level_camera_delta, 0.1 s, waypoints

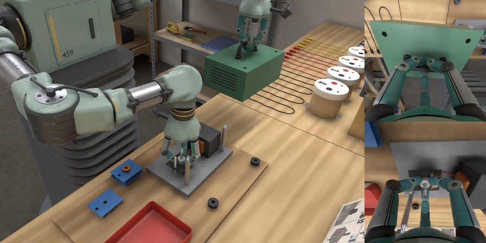R 11 568 592, 0 100 0, 94 0 34, 17, tips 0 -17 145, 14 8 145, -14 8 145. L 206 338 832, 0 100 0, -16 0 -99, 0, tips 0 4 146, 5 -5 146, -5 -4 147. Base. Camera 632, 1 60 80, 100 -2 0

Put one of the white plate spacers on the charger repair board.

R500480500499499500485t500504499i494496497m506497497 L500499500500500500548t500470477i466521464m536522462 B500501500
